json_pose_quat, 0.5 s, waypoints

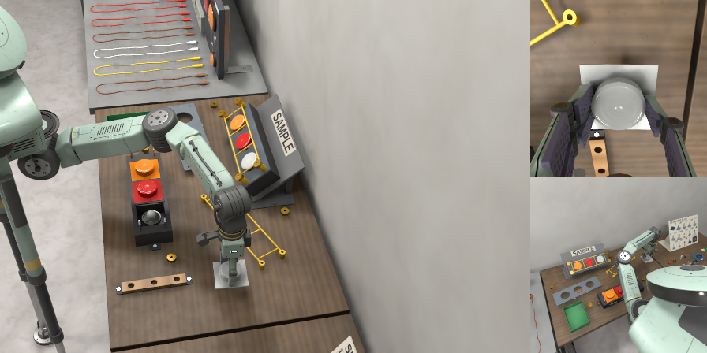R 509 -552 91, 1 -1 -100, -42 -91 0, 56. Base. Camera -50 -1414 1423, 43 58 -70, 83 -55 6
{"arm": {"position": [0.509, -0.552, 0.091], "rotation": [0.002, 0.977, -0.215, 0.003], "gripper": 0.056}, "base": [0.000, 0.000, 0.000]}

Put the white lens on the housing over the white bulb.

{"arm": {"position": [0.463, -0.363, 0.141], "rotation": [-0.003, 0.982, -0.187, -0.004], "gripper": 0.050}}
